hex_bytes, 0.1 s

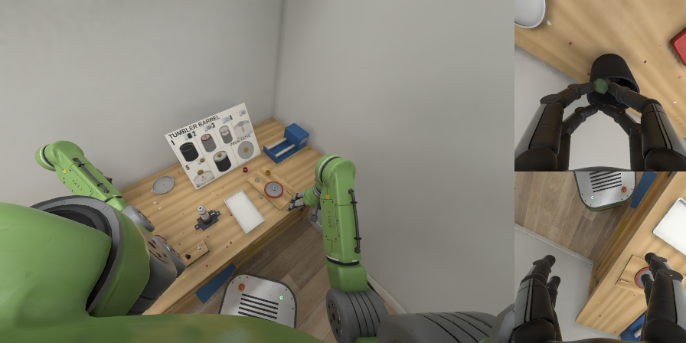R 196 600 259, 0 100 0, -92 0 39, 126, tips 18 -74 147, 18 74 147, -18 74 147, -18 -74 147. L -650 619 357, -29 95 7, -25 0 -97, 19, tips 18 18 146, 18 -17 146, -18 -11 145, -18 11 145. Base. Camera 768, 0 80 60, 100 0 0

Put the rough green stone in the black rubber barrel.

800800800800800800000800800800800800800800800800800800800784856838800800800F75800800800800800800800800800800800800800800800
